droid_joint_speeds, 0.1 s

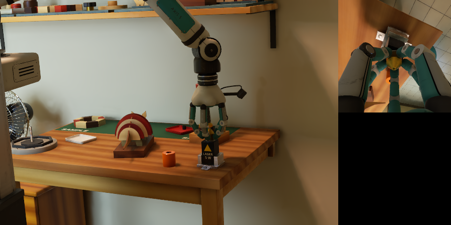R joints 56 59 80 0 41 166, 408 -511 99, 0 0 -100, -74 67 0, 26, tips 0 -21 146, 19 -7 147, 12 16 147, -13 17 147, -21 -7 147. Torso joints 869. Base. Camera -1181 -877 510, 94 29 -20, 28 -96 -6

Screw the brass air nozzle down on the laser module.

[0.00, 0.00, 0.00, 0.01, 0.02, -0.49, 0.83, 0.000, 0.000, 0.000, 0.000, 0.000, 0.000, 0.000, 0.000, 0.000, -0.010, 0.007, -0.002, 0.000, 0.000, 0.000, 0.000, 0.000, 0.000, 0.00]
